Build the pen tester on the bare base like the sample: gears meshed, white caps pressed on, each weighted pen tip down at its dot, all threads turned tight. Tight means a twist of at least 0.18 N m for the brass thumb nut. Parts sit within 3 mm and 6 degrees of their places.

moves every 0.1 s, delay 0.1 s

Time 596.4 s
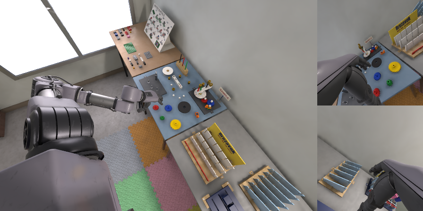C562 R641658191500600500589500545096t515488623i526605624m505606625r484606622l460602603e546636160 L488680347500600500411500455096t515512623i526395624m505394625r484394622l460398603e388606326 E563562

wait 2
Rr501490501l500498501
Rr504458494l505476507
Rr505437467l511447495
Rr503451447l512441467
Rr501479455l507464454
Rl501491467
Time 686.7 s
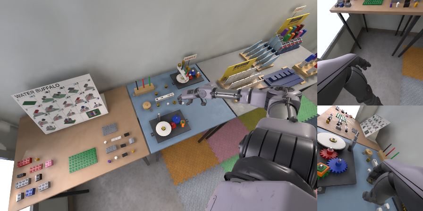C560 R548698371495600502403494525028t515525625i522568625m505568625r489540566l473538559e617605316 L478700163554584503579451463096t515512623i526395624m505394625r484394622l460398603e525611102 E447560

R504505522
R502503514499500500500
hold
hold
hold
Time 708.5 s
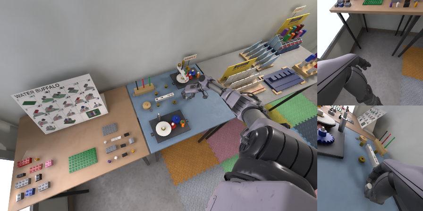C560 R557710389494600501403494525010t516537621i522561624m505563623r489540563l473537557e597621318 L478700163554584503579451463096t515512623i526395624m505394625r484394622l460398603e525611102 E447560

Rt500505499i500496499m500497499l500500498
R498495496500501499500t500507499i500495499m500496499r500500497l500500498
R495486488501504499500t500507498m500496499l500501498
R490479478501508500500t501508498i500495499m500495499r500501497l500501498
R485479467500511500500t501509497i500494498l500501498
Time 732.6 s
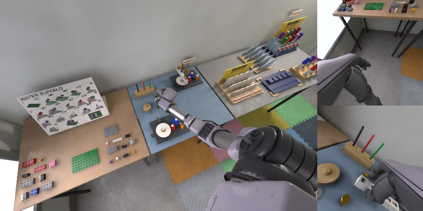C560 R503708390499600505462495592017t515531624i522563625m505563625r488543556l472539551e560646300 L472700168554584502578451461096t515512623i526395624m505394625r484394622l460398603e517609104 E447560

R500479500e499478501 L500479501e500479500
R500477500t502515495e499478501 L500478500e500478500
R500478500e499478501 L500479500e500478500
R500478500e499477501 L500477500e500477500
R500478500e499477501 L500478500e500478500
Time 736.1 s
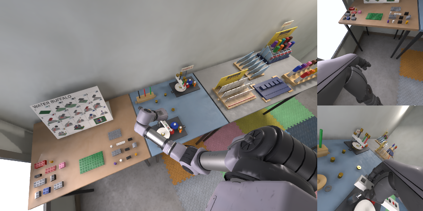C560 R503706343504600502585496553017t515531624i522563625m505563625r488543556l472540551e535653271 L474702165554584503579451462096t515512623i526395624m505394625r484394622l460398603e520613104 E447560

R499502486500514500500t501512496
R500502491499508500500
Rt501513496
Rt501515495i499492497
R500499500500500500500t502517495i499491497m500493497
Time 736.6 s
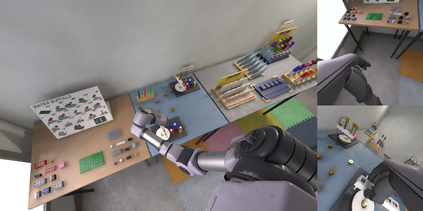C560 R502707338505600501592495538017t515531624i522563625m505563625r488543556l472540551e533652270 L474702165554584503579451462096t515512623i526395624m505394625r484394622l460398603e520613104 E447560

R500500500
R501504500499499499500t502518494m500492496
R501508500498498499500
R501513500498499499500
R500516500i499491497m500492497
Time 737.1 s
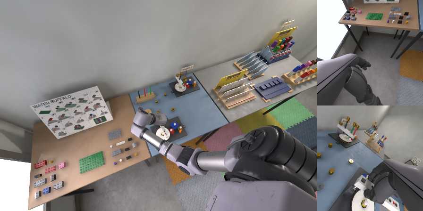C560 R503709338505600500592495539017t515531624i522563625m505563624r488543556l472540551e533652271 L474702165554584503579451462096t515512623i526395624m505394625r484394622l460398603e520613104 E447560

R500515501t502519494i499490497
R500512501
R500508500
R500506500
hold
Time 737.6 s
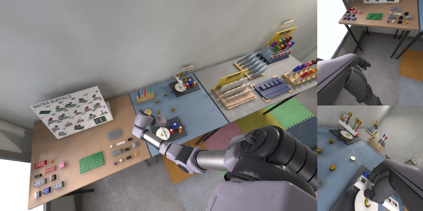C560 R503715338506600499592495539017t515531624i522563625m505563625r488543556l472540551e532652272 L474702165554584503579451462096t515512623i526395624m505394625r484394622l460398603e520613104 E447560

R500501500t503517494i499491497
hold
hold
R500496501498501499500
R499492501496502499500t503519494i499490497m500491496
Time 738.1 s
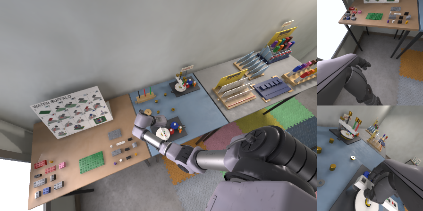C560 R503716338506600499592495539017t515531624i522563625m505563625r488543556l472540551e532651272 L474702165554584503579451462096t515512623i526395624m505394625r484394622l460398603e520613104 E447560

R499492502
R499496501498501500500
hold
hold
hold
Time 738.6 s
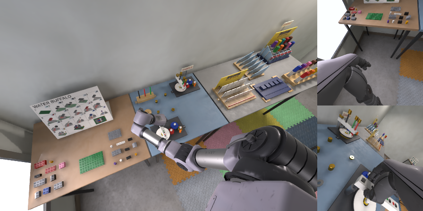C560 R502714338507600495593496537017t515531624i522563625m505563624r488543556l472540551e531651274 L474702165554584503579451462096t515512623i526395624m505394625r484394622l460398603e520613104 E447560

hold
R501502500502498500500
R501504499503496501500
R501505498
R501504500501499500500
hold
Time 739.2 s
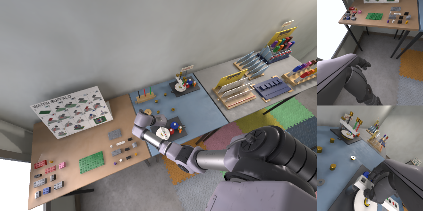C560 R503715338506600498591495541017t516531624i522563625m505563624r488543556l472540551e532652272 L474702165554584503579451462096t515512623i526395624m505394625r484394622l460398603e520613104 E447560

R501501500
hold
R500501500
Rt501518494
hold
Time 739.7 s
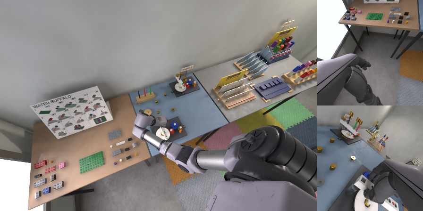C560 R503716338506600498591495541017t515531624i522563625m505563624r488543556l472540551e532652272 L474702165554584503579451462096t515512623i526395624m505394625r484394622l460398603e520613104 E447560

R499500500
hold
R500500499
hold
R500500500
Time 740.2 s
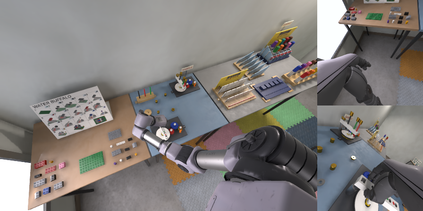C560 R503716338506600498591495540017t515531624i522563625m505563624r488543556l472540551e532652272 L474702165554584503579451462096t515512623i526395624m505394625r484394622l460398603e520613104 E447560

hold
hold
R500504500
R500507500
R500508500
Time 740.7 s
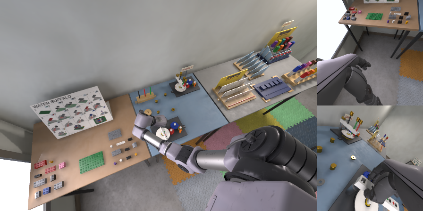C560 R503717338506600498591495540017t515531624i522563625m505563624r488543556l472540551e532651272 L474702165554584503579451462096t515512623i526395624m505394625r484394622l460398603e520613104 E447560

R500508500t502514496i500493498m500494497
Rt501505499i500498499m500498499
Rt500499500i500501500m500501500
hold
Rm500501500
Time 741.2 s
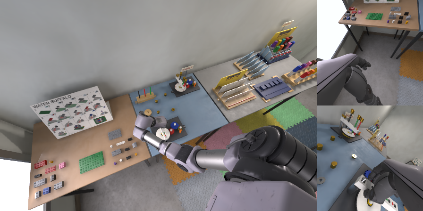C560 R503720338506600498591495540021t515529624i522565625m505565625r488543556l472540551e532651273 L474702165554584503579451462096t515512623i526395624m505394625r484394622l460398603e520613104 E447560

Rt500499500i500501500m500501500
Rt500497500i500503500m500503500
Rt500494500i501506500m500505500r500499503l500499502
R500499502i500505500r500498506l501498505
R497498508501501501500t500497500r500497507l501498506
R495497514502502501500r500499506l500499505
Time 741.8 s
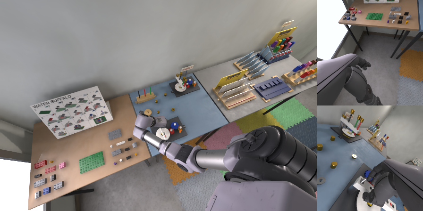C560 R502719339506600499591495540032t515523624i523571625m505570625r489540561l473538555e531651274 L474702165554584503579451462096t515512623i526395624m505394625r484394622l460398603e520613104 E447560

R494499515503502501500r500500504l500500504
R496503512502501501500
R498504506
Rr500500501
hold
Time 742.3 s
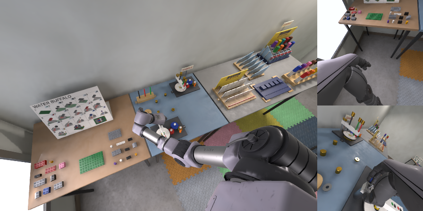C560 R501720344504600501592495538032t515523624i523571625m505570625r489540566l473538559e529650278 L474702165554584503579451462096t515512623i526395624m505394625r484394622l460398603e520613104 E447560

Rt500502500i500499500m500499500
Rt500505500i500496500m500496500
Ri500496500
Rt500504500i500495500m500496500
Rt500501500i500495500m500496500
Rt500499500i500495500m500496500
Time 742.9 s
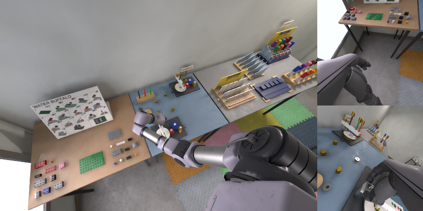C560 R500720344504600501592495538023t515527624i522566625m505565625r489540566l473538559e529650278 L474702165554584503579451462096t515512623i526395624m505394625r484394622l460398603e520613104 E447560

Rt501506498i500498499m500498499
Rt502522493i499492497m500493497r500500498l500500498
Rt504534486i499486495m500487494r500500497
Rt504535485i499484494m500485493r500500497l500500497
Ri499483494m500484493r500500497
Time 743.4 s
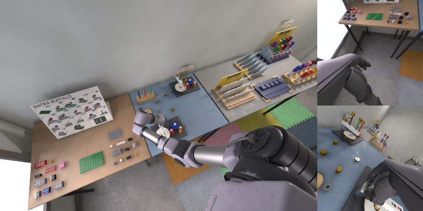C560 R500720344504600501592495538018t515530623i522563625m505564624r489540564l473538558e529650278 L474702165554584503579451462096t515512623i526395624m505394625r484394622l460398603e520613104 E447560

R501502500t504533486r500500497l500500498
R501504500t504531487i499484494m500486493r500500497l500500498
R501505500t504529488i499486495m500487494r500500497l500500498
R501505500t504527490i499487496m500488495r500501497l500501498
R501505499t504525491i499488496m500489496r500501497l500501498
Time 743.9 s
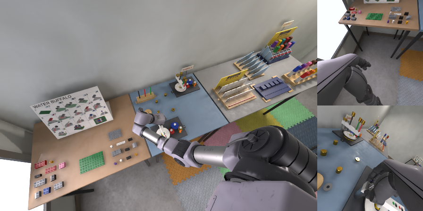C560 R500720345504600502592495538018t514530624i522563625m505563624r489540559l473538554e529649278 L474702165554584503579451462096t515512623i526395624m505394625r484394622l460398603e520613104 E447560

Rl500501498
Rt503524491r500501499l500501498
Rt503524492
Rt502518494i499491497m500492497
Rt501506498i500497499m500497499
R501505499500501500500t501500500i500501500m500501500r500499500l500499501
Rt500499500
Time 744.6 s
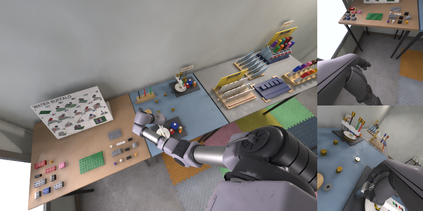C560 R500720345504600502592495538020t514529623i522564625m505564624r488542556l472540551e528649278 L474702165554584503579451462096t515512623i526395624m505394625r484394622l460398603e520613104 E447560

R501503499500500500500i500501500m500501500
R500501500i500501500m500501500
Rt500498500i500503500m500503500
R500500500t500497500i500503500m500503500
R500498500t500497500
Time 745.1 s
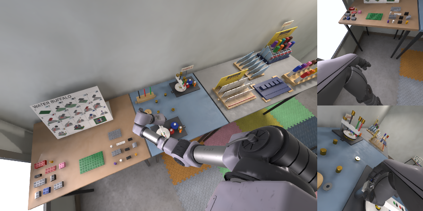C560 R500721344504600502592495538026t514526624i522567625m505568624r488541556l473539552e528649278 L474702165554584503579451462096t515512623i526395624m505394625r484394622l460398603e520613104 E447560

R500490500r500500503l500500502
R500483500i500501500m500501500r500499505l500499504
R500486500m500501501r500499506l500499505
Rt501499501i500501501r500499506l500499504
Rl500500503
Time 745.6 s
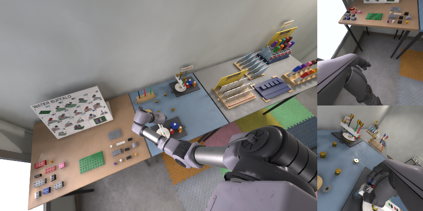C560 R500716344504600502592495538030t515524624i522569625m505569625r489540563l473537557e530650277 L474702165554584503579451462096t515512623i526395624m505394625r484394622l460398603e520613104 E447560

Ri500501500r500500503
R500500500l500500501
Rt500496501i501506501m500497498
Rt499486502i501517503m500483486
Rt499474500i502524501m500476469
Rt500471498i502526498m500480461
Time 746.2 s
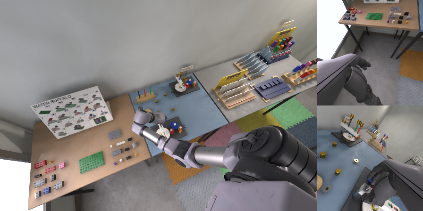C560 R500716344504600502592495538040t515514626i524582628m505557616r489540566l473537559e530650277 L474702165554584503579451462096t515512623i526395624m505394625r484394622l460398603e520613104 E447560

Rt501478497i502518497m500493470
Rm500499481
Rm500500491
hold
hold
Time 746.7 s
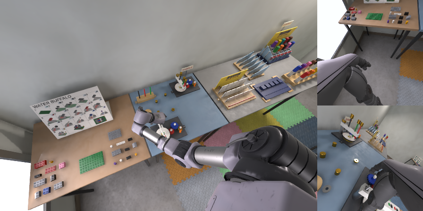C560 R500716344504600502592495538071t515488623i526604625m505544575r489540566l473537559e530650277 L474702165554584503579451462096t515512623i526395624m505394625r484394622l460398603e520613104 E447560

hold
hold
R496494506500496501500t500508501i500495501
R493488512500491501500t500512501i499491501
R490485516500488501500t500513501i499489501
R489486517499487500500t500511497i499490499
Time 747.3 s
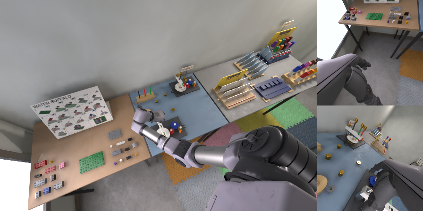C560 R498713348503600502588496547055t515499624i525595626m505543575r489540566l473537559e530650278 L474702165554584503579451462096t515512623i526395624m505394625r484394622l460398603e520613104 E447560

R489488517499487500500t500511491i499490494
R488489519500487501500t500511487i499490489
R488490519500487501500t500510488i500491487
R488491519499487501500t500509493i500491490
R488493519499487501500i499491495
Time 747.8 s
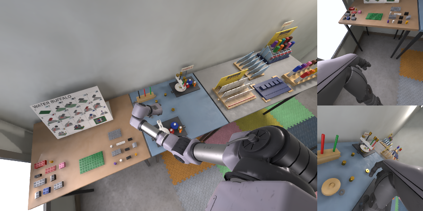C560 R492707357502600501575498566029t516517610i524577612m505543575r489540566l473537559e528648282 L474702165554584503579451462096t515512623i526395624m505394625r484394622l460398603e520613104 E447560

R488494519500487501500i500497498
R488497518500488501500t500503499i500497499
R489499516499489501500t500502499
R493500510499493501500t500506498i499494498m500500498r500500498l500500499
Rt500501500i500498500m500500499r500501500l500500501
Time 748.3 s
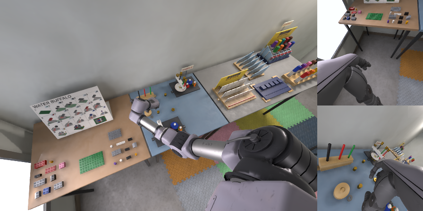C560 R486706366501600500561500579020t516523608i523571609m505544574r489540566l473537559e527646287 L474702165554584503579451462096t515512623i526395624m505394625r484394622l460398603e520613104 E447560

R500501500t500502500i500497500r500500499l500501500
Rt500498501i500502501m500500501r500500501l500500501
hold
hold
R500504500e500504500 L500504500e500504500
R500510500e500511500 L500511500e500511500
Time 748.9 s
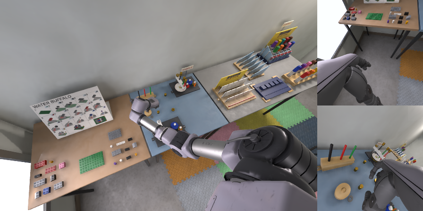C560 R486706366500600500561500579020t516522608i523571609m505543574r489540566l473537560e527647287 L474702165554584503579451462096t515512623i526395624m505394625r484394622l460398603e520613104 E447560

R501518500e500519500 L500518500e500518500
R501524500e500522500 L500524500e501524502
R500528500e499522500 L500528500e503527504
R500525500e499521500 L500525500e502525503
R500522500e499521500 L500522501e501522501
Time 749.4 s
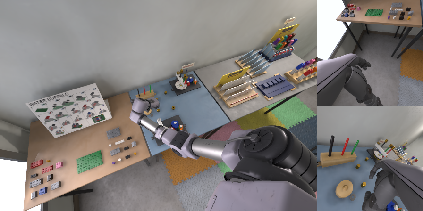C560 R486709364500600500561500579020t516522608i523571609m505543574r489540566l473537560e526648285 L473705163554584503579451462096t515512623i526395624m505394625r484394622l460398603e520616103 E447560

R500520500e500521500 L500520500e500520499
R500522500e500522500 L500522500e500522500
R500522500e500522500 L500522500e500522500
R500521500e500522500 L500521500e500521500
R500520500e500522500 L500520500e499520499
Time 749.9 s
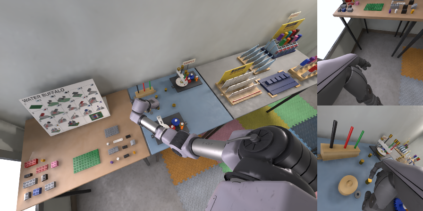C560 R488709365500600500562500579020t516522608i523571609m505543574r489540566l473537560e527648286 L472705165554584502578451461096t515512623i526395624m505394625r484394622l460398603e519616104 E447560

R500520500e500522500 L500520500e499520498
R500516500e500522499 L500516500e497517496
R500509500e500516499 L500509500e497510496
hold
hold
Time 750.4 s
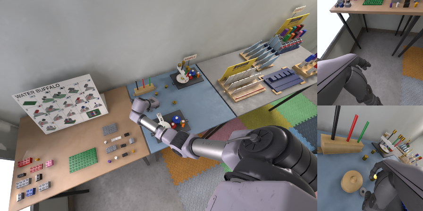C560 R490705364500600500560500580020t516522608i523571609m505543574r489540566l473537560e530646285 L478701163554584503579451463096t515512623i526395624m505394625r484394622l460398603e525611102 E447560

hold
R500501500
hold
R500505498
R501512496
R501519495
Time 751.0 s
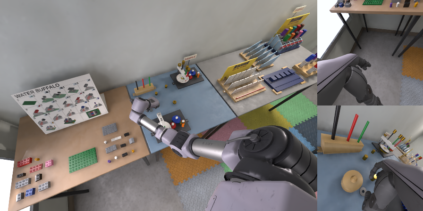C560 R490705364500600500560500580020t516522608i523571609m505543574r489540566l473537560e530645285 L478700163554584503579451463096t515512623i526395624m505394625r484394622l460398603e525611102 E447560

R501522497
R500519499
R500514500
R500508500
hold
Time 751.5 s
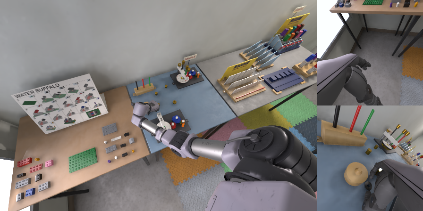C560 R490714363500600500560500580020t516522608i523571609m505543574r489540566l473537560e529644285 L478700163554584503579451463096t515512623i526395624m505394625r484394622l460398603e525611102 E447560

hold
Rt500502500i500498500
Rt500505500i500496500
hold
Ri500496501
Ri500496501
Ri500496501
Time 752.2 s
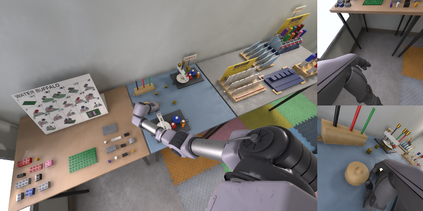C560 R490714363500600500560500580013t516527608i523566609m505543574r489540566l473537560e529644285 L478700163554584503579451463096t515512623i526395624m505394625r484394622l460398603e525611102 E447560

R500502499t500502500i500495500
Rt500503500i500495500
Rt500499500i500500501
Rt500501499i500499499m500500499r500500499l500500499
Rt501503499i500497498m500500497r500500497l500500497
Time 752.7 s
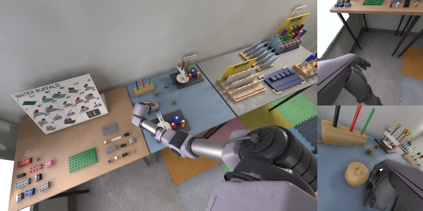C560 R490714363500600500560500580010t515527608i522561609m505543574r489540566l473537560e529644285 L478700163554584503579451463096t515512623i526395624m505394625r484394622l460398603e525611102 E447560

hold
R500500499t501504499i500496499m500500497r500500497l500500497
R500497499m500500497r500500497l500500498
R500494499m500500497l500500498
R500492499t501505499m500500497r500500497l500500498
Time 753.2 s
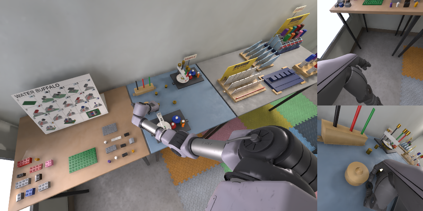C560 R490714363500600500560500580009t516528608i522561609m505544569r489540561l473538556e529644285 L478700163554584503579451463096t515512623i526395624m505394625r484394622l460398603e525611102 E447560

R500489500500499500500
R500482500500496500500i500496498m500500497r500501498l500501498
R502472499500492500500
R504462495500488500500
R507455491500484500500m500501499r500501499l500501499
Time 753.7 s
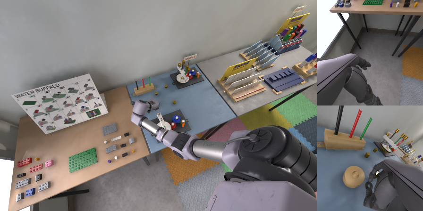C560 R490704362500600500554500584009t516529608i522561609m505544565r488541558l473538553e534647281 L478700163554584503579451463096t515512623i526395624m505394625r484394622l460398603e525611102 E447560

R511453484500482500500
R516459478500482499500
R521467471500482499500
R524475467500483500500
R524487467500485500500
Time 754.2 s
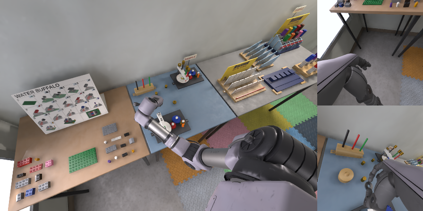C560 R498683352500600501526499597009t516529608i522561609m505545564r488542557l472539552e549653269 L478700163554584503579451463096t515512623i526395624m505394625r484394622l460398603e525611102 E447560

R519497474499488500500
R510502485499493500500
hold
hold
hold
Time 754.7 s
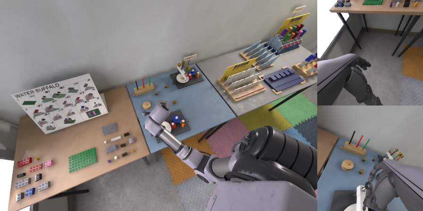C560 R504681343500600500512500599009t516529608i522561609m505545564r488542557l472539552e556654261 L478700163554584503579451463096t515512623i526395624m505394625r484394622l460398603e525611102 E447560

R501503501500500503500
R502506501500501506500
R502508501
R501507501500500502500
R500508500
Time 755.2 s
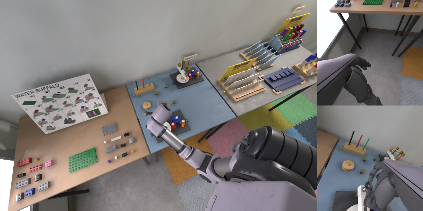C560 R505684343495600500513501599009t516529608i522561609m505545564r488542557l472539552e560654262 L478700163554584503579451463096t515512623i526395624m505394625r484394622l460398603e525611102 E447560

R500510500
R500514499
R500513499t500503500i500497499
R500507500t499498501i500501501
R500502500500501500500t499496500i500504501
